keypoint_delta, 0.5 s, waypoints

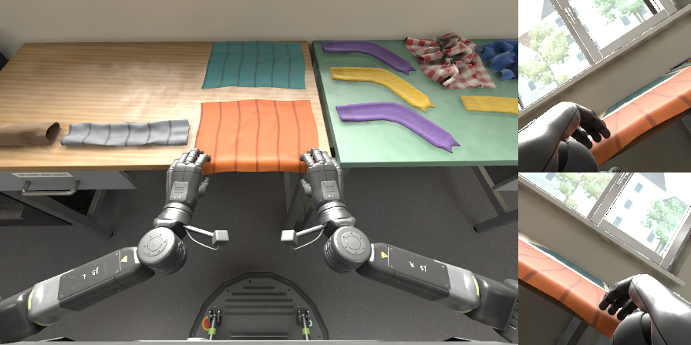R 116 500 298, -14 70 70, -1 -71 71, 48, tips 15 15 125, 21 77 125, 4 79 125, -12 78 122, -28 79 109. L -134 499 297, 13 70 70, 1 70 -71, 41, tips 15 -22 124, 21 -76 126, 4 -80 125, -13 -76 122, -28 -78 109. Base. Head 0 52. Camera 1271, 0 86 51, 100 0 0

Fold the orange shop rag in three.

R500519491499460549500466512t500508499i500494499m500494500r500493500l500494500 L500519492500467542501464516t500499500i500506500m500508500r500505500l500505500 B500500500 E499500
